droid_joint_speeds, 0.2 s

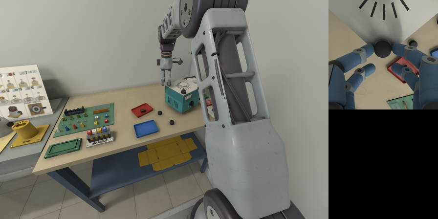R joints 6 38 72 0 70 -164, 964 -73 170, 0 0 -100, -93 38 0, 27, tips 18 -21 147, 18 22 147, -18 21 147, -18 -22 147. Torso joints 319. Base. Head -19 39. Camera 321 162 503, 74 -26 -63, -33 -94 0

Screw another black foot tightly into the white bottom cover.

[0.00, 0.01, -0.02, 0.00, 0.01, 0.19, 0.83, 0.005, -0.013, 0.000, 0.000, -0.014, 0.000, 0.000, -0.011, 0.000, 0.000, 0.017, -0.001, 0.000, 0.000, 0.000, 0.00, 0.00, 0.00]
